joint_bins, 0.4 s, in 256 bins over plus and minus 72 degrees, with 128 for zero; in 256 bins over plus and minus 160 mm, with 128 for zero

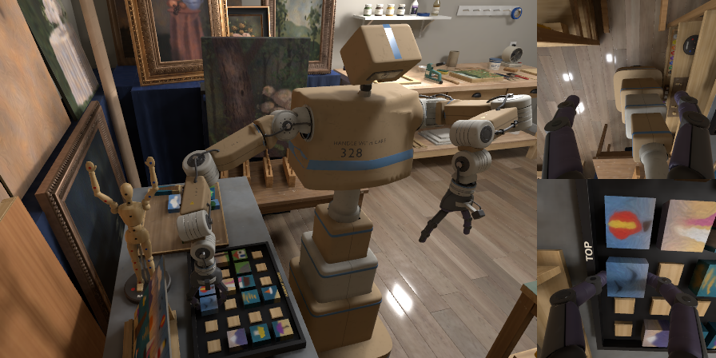R joints 19 71 -32 76 -73 -15 -8, 272 -575 781, 0 0 -100, 0 100 0, 46, tips 0 -31 146, 0 31 146. L joints 110 7 -101 88 -83 20 -100, 396 104 1023, 0 0 -100, 0 -100 0, 126, tips 0 75 146, 0 -74 147. Torso joints 534. Base. Camera 1009 -596 1648, -83 23 -50, 25 97 2

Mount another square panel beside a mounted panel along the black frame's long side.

128 127 127 127 129 128 127 62 128 124 129 128 133 130 128 128 128 128 128 128 128 255 128 128 128 128 128 128 128 128 128 128
